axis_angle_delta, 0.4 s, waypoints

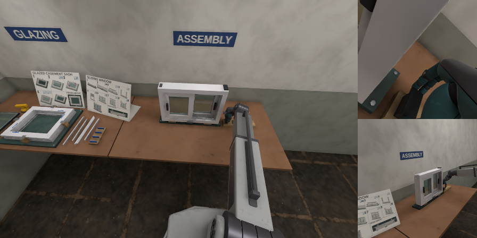R 793 -133 74, 0 0 -100, 100 1 0, 46, tips 15 15 122, 24 76 123, 7 76 123, -8 28 65, -17 31 57. Base. Head 5 48. Camera 33 177 873, 67 6 -74, 9 -100 0

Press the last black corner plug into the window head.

position: 2.3 -0.4 14.7; rotation: -0.55 -0.83 -0.01 6.0; gripper: 3.1; thumb: 0.1 1.3 -0.2; index: -0.1 -0.8 -0.1; middle: 0.0 -0.5 -0.1; ring: 0.0 0.0 -0.1; little: 0.0 0.0 0.1
base: 0.0 0.0 0.0
